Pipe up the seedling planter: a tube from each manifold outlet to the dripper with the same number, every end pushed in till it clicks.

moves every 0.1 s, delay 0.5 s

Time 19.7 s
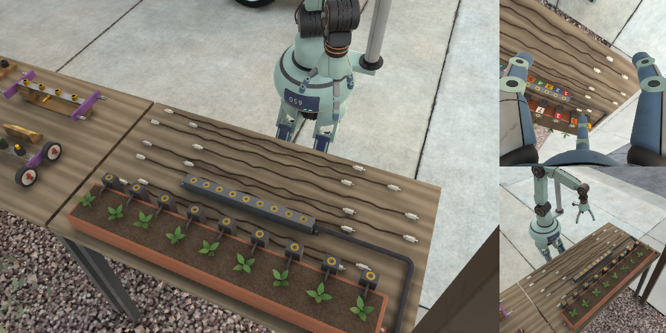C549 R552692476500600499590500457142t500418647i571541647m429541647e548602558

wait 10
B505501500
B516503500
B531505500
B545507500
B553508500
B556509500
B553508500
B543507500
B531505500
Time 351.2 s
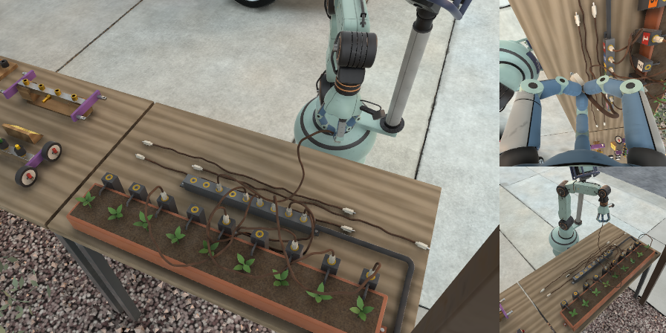C549 R547687435493600496410492457006t500489630i510505633m490504633e563641522

R448469487491489510500
R447471485491490509500
R445475480490489508500
R446482476489489507500
R453500471490491505500
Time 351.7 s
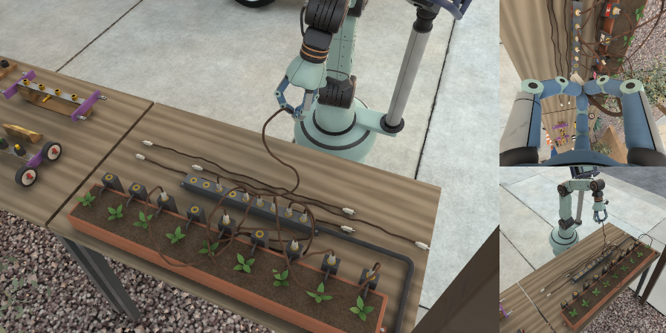C549 R520667432476595479427468440006t500489630i510505633m490504633e563642519

R463519466492492502500
R481537466495495499500
R500550470499499496500t500502500i492497495m509498495
R515556475501501494500
R520557478502503493500
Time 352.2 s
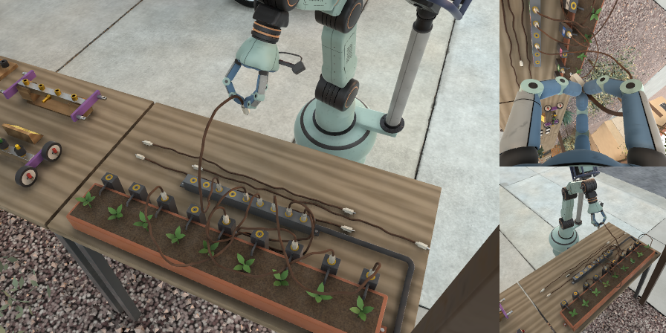C549 R490652424469585458446448434006t500489630i510505633m490504633e555645507

R521557480502503493500i491497494m509497494
R522556481503503493500t500502500
R521556482503503493500
R519554483502503493500
R517551485502503494500
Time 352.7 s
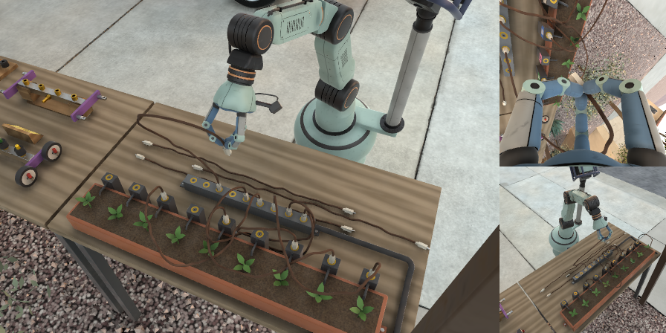C549 R482672407475584451449446434003t500492629i510503633m490503633e550648502

R514545487501502495500
R508537489501501496500
R503531492501501498500
R499525495
R498517497
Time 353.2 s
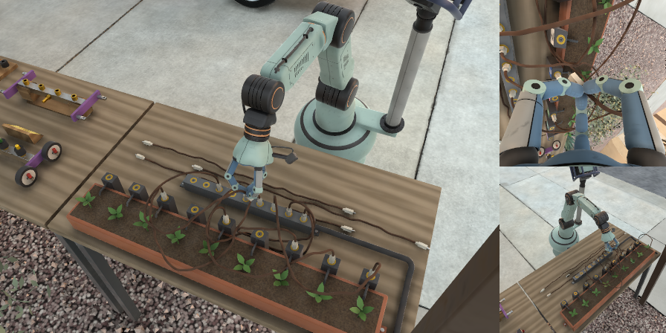C549 R493703397483588457438456435003t500492630i510504633m490503633e550650497

R499508499
hold
hold
hold
hold
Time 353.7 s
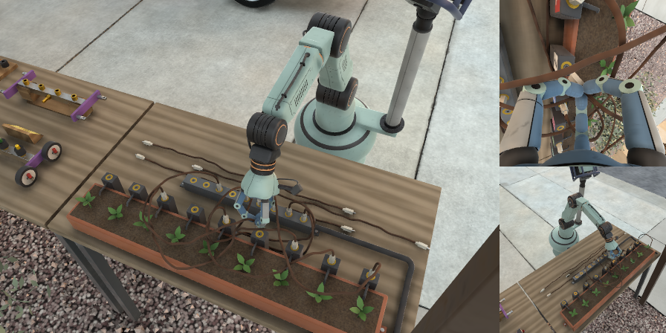C549 R497723391487590459434461436003t500492630i510504633m490503633e548653491

hold
hold
hold
R503504499499500500500
R505508499t500502499i490496493m510496493
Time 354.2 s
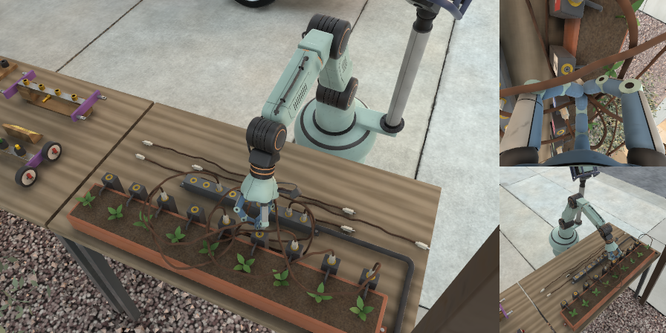C549 R497725391487590459434461436003t500492630i510504633m490503633e548654491

R504506499
R502502499
hold
hold
hold
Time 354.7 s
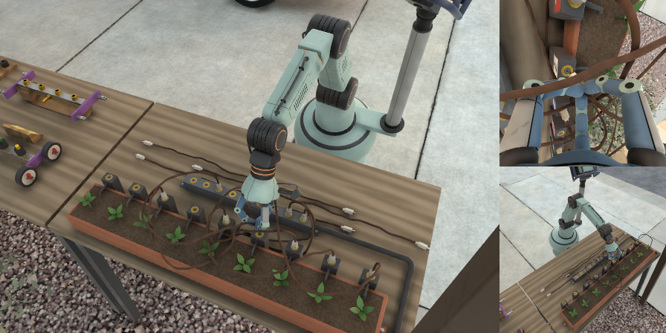C549 R498727391487590458434461436003t500492630i510504633m490503633e548653491

hold
R498502503497500502500
R496504505494500505500
R496505503495500504500
R496506499
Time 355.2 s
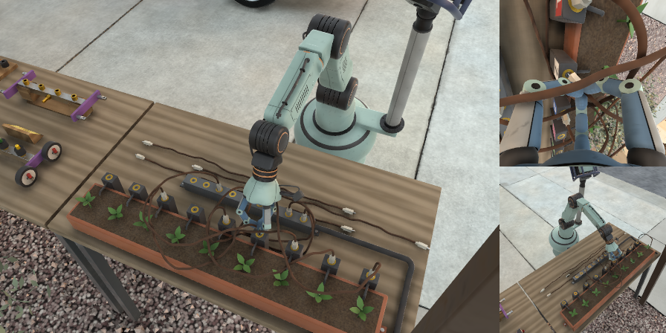C549 R498728390487590458434461436003t500492630i510503633m490503633e548653491

R495507498
R496506499501500501500
R502504500506499503500
R507504501511499504500
R509504502514499505500
